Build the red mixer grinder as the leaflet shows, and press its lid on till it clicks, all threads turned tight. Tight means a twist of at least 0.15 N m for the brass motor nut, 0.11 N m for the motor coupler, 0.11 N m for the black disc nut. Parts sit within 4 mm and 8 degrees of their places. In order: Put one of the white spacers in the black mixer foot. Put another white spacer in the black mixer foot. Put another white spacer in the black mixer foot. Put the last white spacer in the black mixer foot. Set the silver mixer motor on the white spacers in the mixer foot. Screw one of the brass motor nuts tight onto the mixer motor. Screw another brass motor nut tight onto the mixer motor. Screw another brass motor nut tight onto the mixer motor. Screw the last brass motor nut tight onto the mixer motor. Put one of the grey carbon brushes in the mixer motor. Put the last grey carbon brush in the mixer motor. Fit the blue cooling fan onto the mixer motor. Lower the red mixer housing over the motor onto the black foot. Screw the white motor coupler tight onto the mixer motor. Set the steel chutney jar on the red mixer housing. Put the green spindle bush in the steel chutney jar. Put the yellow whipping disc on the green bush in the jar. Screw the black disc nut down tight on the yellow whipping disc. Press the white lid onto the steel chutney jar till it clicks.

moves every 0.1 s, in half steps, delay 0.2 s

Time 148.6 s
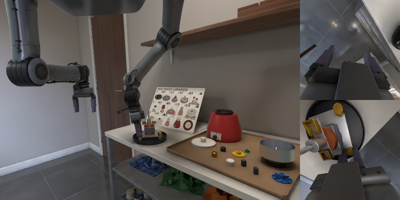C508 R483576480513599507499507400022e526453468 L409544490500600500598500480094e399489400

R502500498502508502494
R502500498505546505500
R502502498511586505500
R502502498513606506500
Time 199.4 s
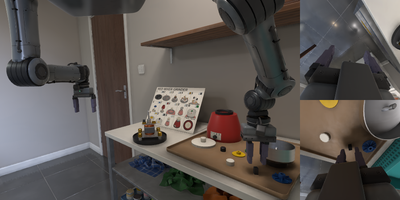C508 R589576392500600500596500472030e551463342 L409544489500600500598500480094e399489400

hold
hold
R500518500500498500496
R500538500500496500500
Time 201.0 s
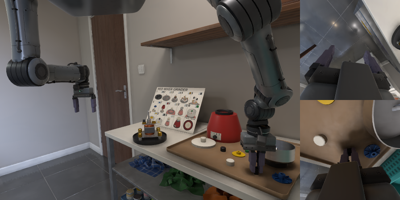C508 R589584393500600500597500475012e552466346 L409544489500600500598500480094e399489400

R500500500500500500496
hold
hold
R500488500
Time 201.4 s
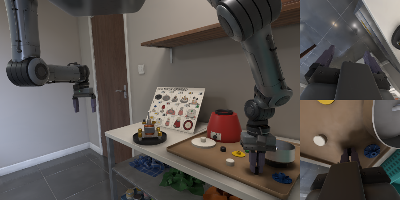C508 R589584393500600500597500475011e552466346 L409544489500600500598500480094e399489400

R496476503500502500500
R477466525500510500500
R457460549500518500500
R441460569500524500500
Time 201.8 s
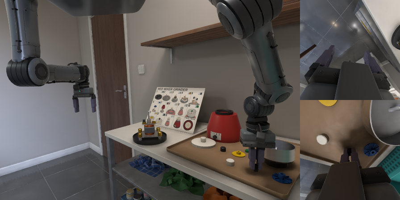C508 R588581393500600500596500473011e551465345 L409544489500600500598500480094e399489400

R434466576500528500500
R432472578500528500500
R432476578500528500500
R432476578500528500500
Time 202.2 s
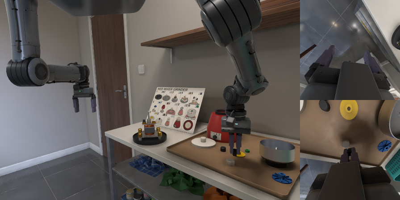C508 R575572409500600500590500456011e543469345 L409544489500600500598500480094e399489400

R432474578500528500500
R432476578500530500500
R432478578500530502500
R430478578500528502500
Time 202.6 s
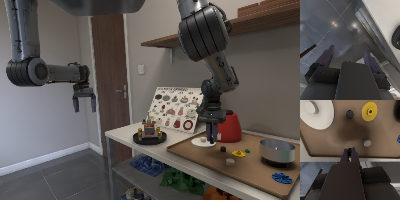C508 R560567426500600500578500437011e531476352 L409544489500600500598500480094e399489400

R431478580500528500500
R432478578500530500500
R432480578500530500500
R429480580500528500500
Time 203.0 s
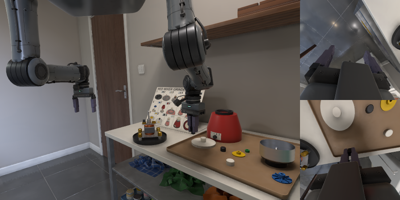C508 R545562443500600500562500421011e523481362 L409544489500600500598500480094e399489400

R431482580502528500500
R431482580502528500500
R430484578500530500500
R429484580500530500500
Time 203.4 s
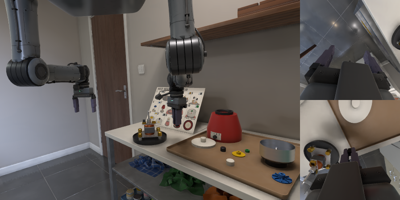C508 R529557461500600500543500410011e524485371 L409544489500600500598500480094e399489400

R431486580500528500500
R431486580500528500500
R432490578502528500500
R443500563502524500500
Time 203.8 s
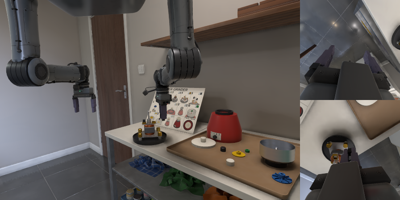C508 R512554480500600500518500402011e526489392 L409544489500600500598500480094e399489400

R460508543500516502500
R481506522500508502500
hold
hold
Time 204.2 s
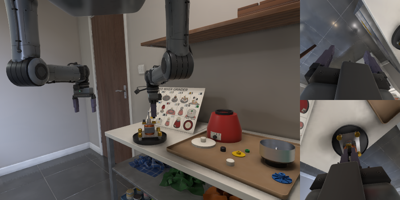C508 R503554491500600500505500400011e524489403 L409544490500600500598500480094e399489400

hold
R500512500
R500522498
R502522498
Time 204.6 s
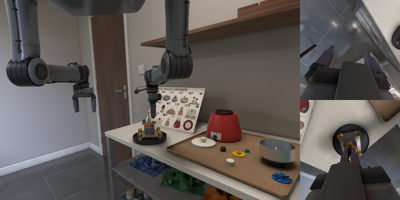C508 R503555491500600500505500400011e524490403 L409544489500600500598500480094e399489400

R502518498
R500514500
R500512500
R500508500
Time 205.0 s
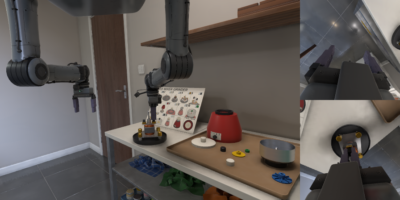C508 R503559490500600500505500400011e524489403 L409544489500600500598500480094e399489400

hold
hold
R500508498
R500512498
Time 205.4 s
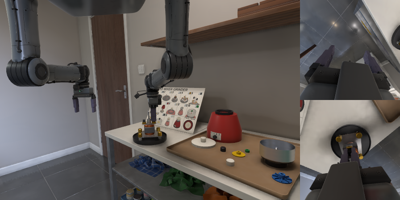C508 R503560491500600500505500400011e524489404 L409544490500600500598500480094e399489400

R500510498
hold
hold
R500506498500500500510
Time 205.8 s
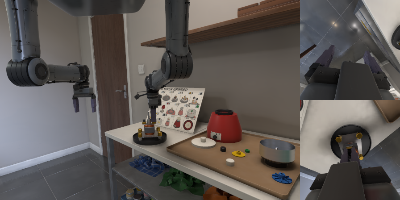C508 R503562491500600500505500400011e524489404 L409544490500600500598500480094e399489400

R500506498500500500509
hold
hold
hold
